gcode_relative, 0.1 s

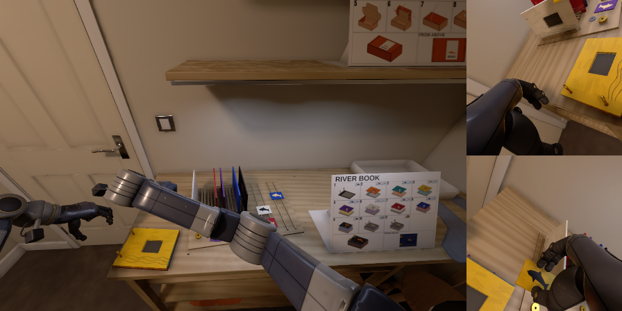R 513 191 196, 0 0 -100, 99 -13 0, 29, tips 15 26 124, 24 69 125, 6 71 125, -10 42 56, -22 42 51. L 504 439 117, 0 0 -100, -72 70 0, 63, tips 15 -7 125, 24 -86 126, 7 -86 125, -10 -40 66, -21 -40 59. Base. Camera 122 -7 665, 82 -9 -57, -11 -99 0

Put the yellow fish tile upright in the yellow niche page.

T1 G91 G1 X-9.0 Y14.0 Z-14.9 A-0.1 B0.1 C-0.6 S14.3
T2 G91 G1 X0.0 Y0.0 Z0.0 A0.0 B0.0 C0.0 S63.2
